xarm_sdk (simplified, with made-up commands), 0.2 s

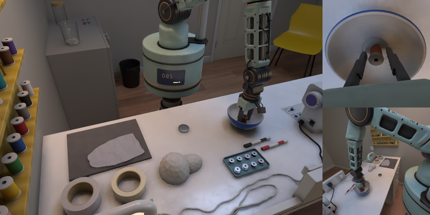R 408 340 23, 0 0 -100, 58 -81 0, 45. Camera 1198 60 684, -79 -8 -61, -11 99 0
arm.set_servo_cartesian([408.2, 340.3, 23.5, 179.8, 0.0, 35.6])
arm.set_gripper_position(476)

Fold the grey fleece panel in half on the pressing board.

arm.set_servo_cartesian([409.2, 337.9, 55.2, 179.8, 0.0, 35.6])
